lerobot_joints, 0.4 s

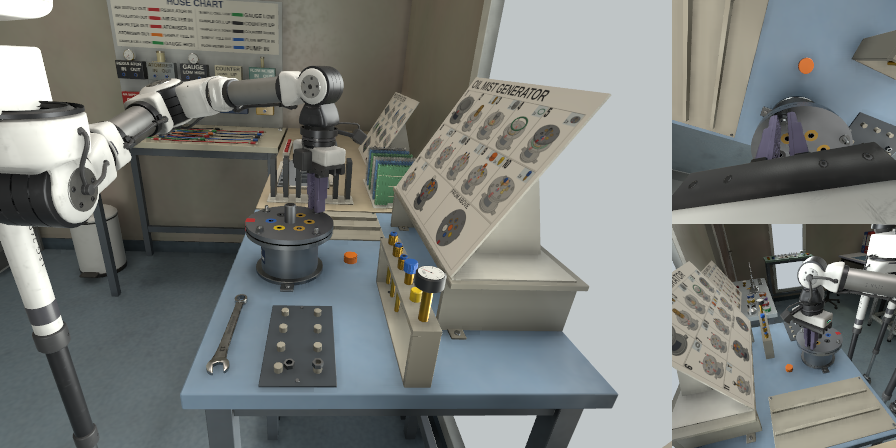R joints -74 101 76 115 74 98 115, 649 111 968, 0 0 -100, 37 -93 0, 12. Torso joints 575. Camera 485 -579 1237, 26 88 -40, 96 -26 5
{"j1.pos": -74.3, "j2.pos": 100.6, "j3.pos": 75.6, "j4.pos": 115.2, "j5.pos": 74.1, "j6.pos": 98.2, "j7.pos": 115.1, "grip.pos": 11, "t1.pos": 575.4}

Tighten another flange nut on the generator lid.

{"j1.pos": -73.9, "j2.pos": 99.6, "j3.pos": 75.0, "j4.pos": 115.4, "j5.pos": 74.7, "j6.pos": 99.2, "j7.pos": 157.4, "grip.pos": 24, "t1.pos": 574.8}
